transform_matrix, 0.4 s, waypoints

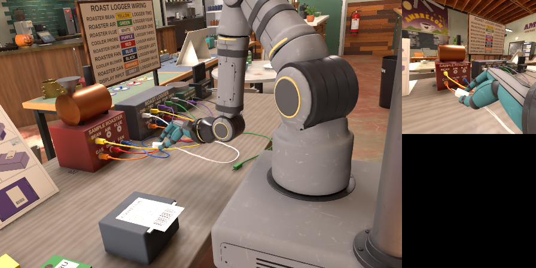R 470 -142 105, 72 35 -60, 62 -72 32, 3, tips 13 28 105, 13 49 105, 5 38 53. Base. Camera 0 523 448, 43 -82 -37, -90 -43 -8
matrix: 0.322 0.619 0.717 0.470 0.605 -0.717 0.348 -0.142 0.729 0.321 -0.605 0.105; gripper: 0.003; thumb: 0.013 0.028 0.105; index: 0.013 0.049 0.105; middle: 0.005 0.038 0.053
base: 0.000 0.000 0.000

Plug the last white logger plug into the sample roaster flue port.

matrix: 0.641 0.286 0.712 0.546 0.307 -0.946 0.103 -0.199 0.703 0.152 -0.695 0.117; gripper: 0.000; thumb: 0.014 0.041 0.100; index: 0.015 0.036 0.100
